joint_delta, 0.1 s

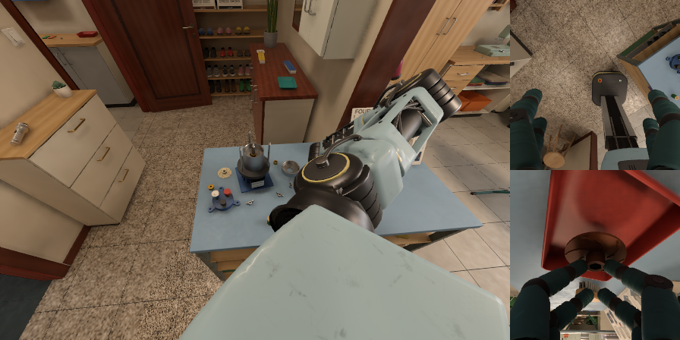R joints 54 111 -115 104 57 -55 60, 61 -643 72, -40 -38 -83, 71 -71 -1, 16, tips 18 -15 131, 19 17 130, -19 11 129, -19 -9 129. L joints 153 30 -128 82 -40 101 -52, 440 182 560, 0 0 -100, 0 -100 0, 112, tips 19 66 131, 19 -66 131, -19 -66 131, -19 66 131. Torso joints 799. Base. Head -57 50. Camera 94 -66 695, 35 -54 -77, -83 -55 0

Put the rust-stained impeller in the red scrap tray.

R495440464452499536535485t500504499i500494498m500499500r500501500 L499499500499500500500500 B500500500
